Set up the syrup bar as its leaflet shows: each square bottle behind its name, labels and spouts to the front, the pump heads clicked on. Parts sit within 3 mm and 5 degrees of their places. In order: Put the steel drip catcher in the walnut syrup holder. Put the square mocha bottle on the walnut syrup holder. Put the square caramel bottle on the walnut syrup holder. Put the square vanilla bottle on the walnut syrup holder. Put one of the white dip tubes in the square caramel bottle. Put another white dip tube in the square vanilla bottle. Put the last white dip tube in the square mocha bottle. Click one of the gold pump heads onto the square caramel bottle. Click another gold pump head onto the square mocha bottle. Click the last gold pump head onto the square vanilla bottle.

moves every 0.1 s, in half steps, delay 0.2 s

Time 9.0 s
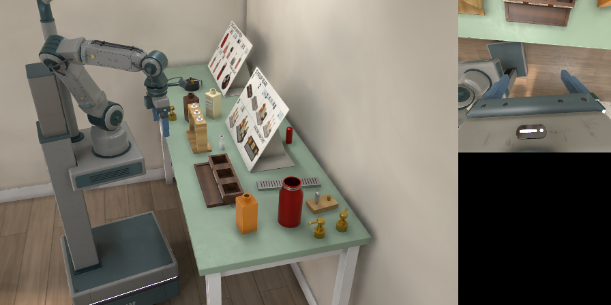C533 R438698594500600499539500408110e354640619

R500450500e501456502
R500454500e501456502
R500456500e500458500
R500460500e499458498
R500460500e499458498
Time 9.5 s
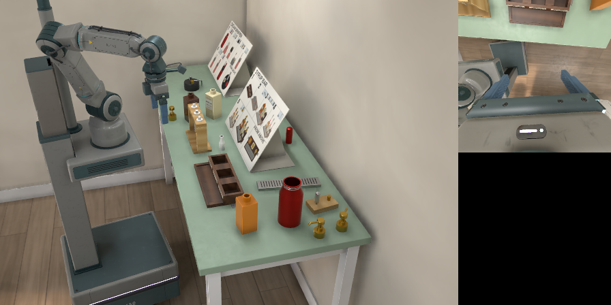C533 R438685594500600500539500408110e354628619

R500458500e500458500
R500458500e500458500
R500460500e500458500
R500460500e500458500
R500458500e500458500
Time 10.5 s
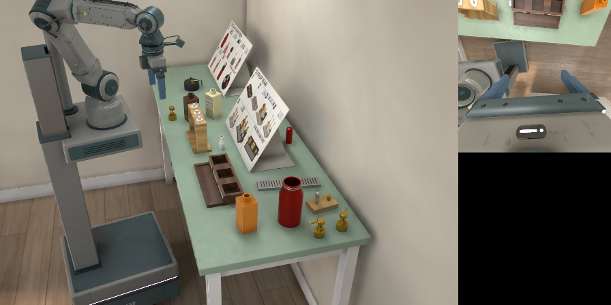C533 R438663594500600499539500408110e354606619

R500468500e499458498
R500480500e499468498
hold
R500498500
hold
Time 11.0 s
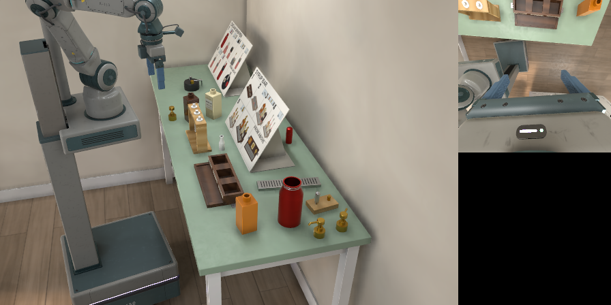C533 R438655594500600499539500408110e354595619

hold
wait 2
B500500497
B501500490
B503500482
B504500474
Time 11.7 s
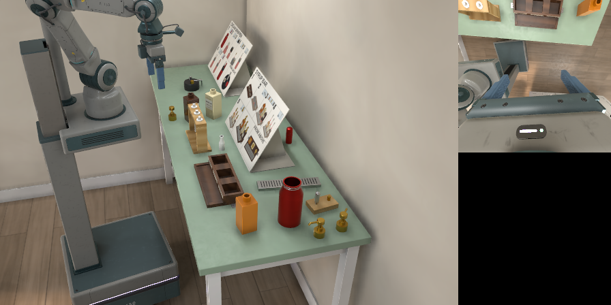C533 R438655594500600499539500408110e354595619

B504500467
B505500461
B506500455
R500500500 B507500449
B508500443
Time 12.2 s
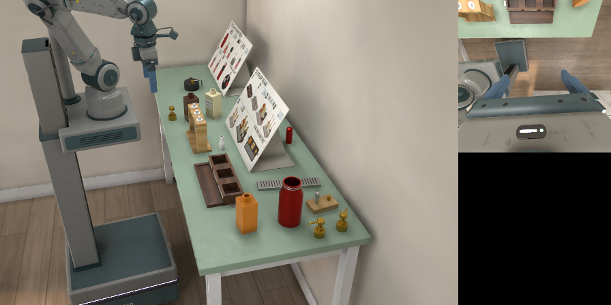C533 R433655587500600500530500405110e352595620

B508499438
B509499433
B510499428
R499498498 B510499424
B510499421
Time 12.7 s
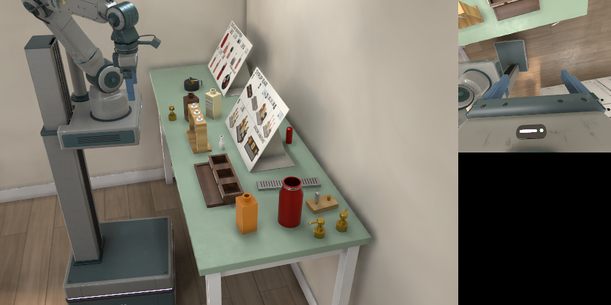C533 R421655574500600500509500400110e348595623

B511499418
B512499416
B512499414
B511499413
B511499412
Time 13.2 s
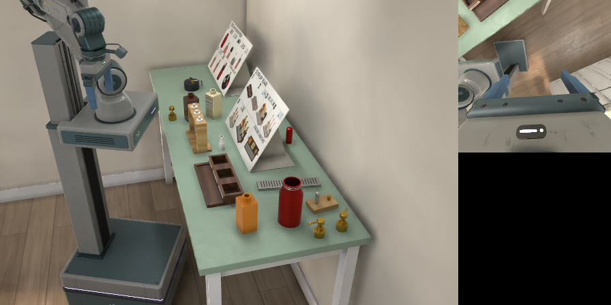C533 R399655561500600500480500402110e344595629

B512499413
B512499414
B511499415
B511499416
B511499419
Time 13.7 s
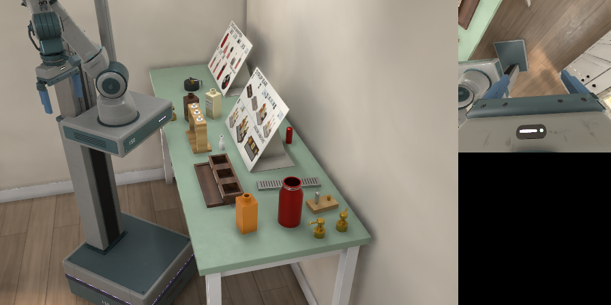C533 R373655554499600500451500413110e342595636

B511499423
B510499427
B509499432
B508499436
B508499441
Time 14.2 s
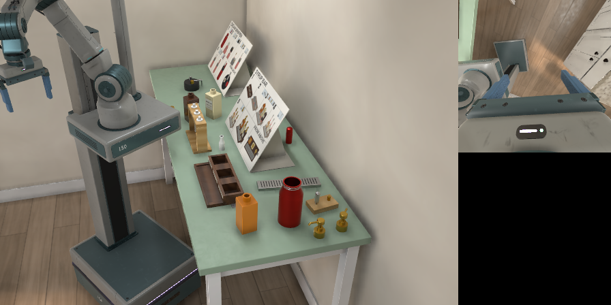C533 R348655556499600500428500431110e342595643

B507499447
R502500499 B506499453
B505499460
B505499466
B504499473
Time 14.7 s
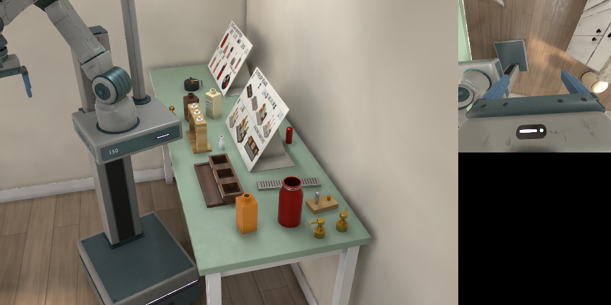C533 R331655561500600500415500448110e343595648

B503499479
B501499487
R502500499 B501499494
hold
hold
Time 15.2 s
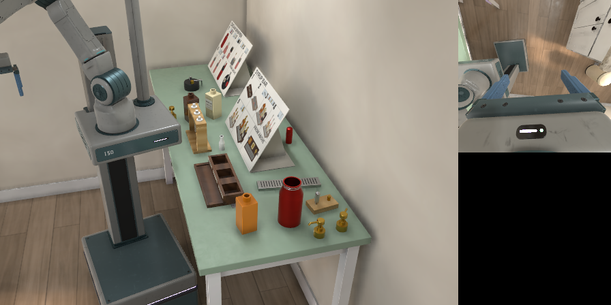C533 R324655565500600500410500456110e344595650

hold
R499500503
hold
hold
R521506497500498500500 B500500500
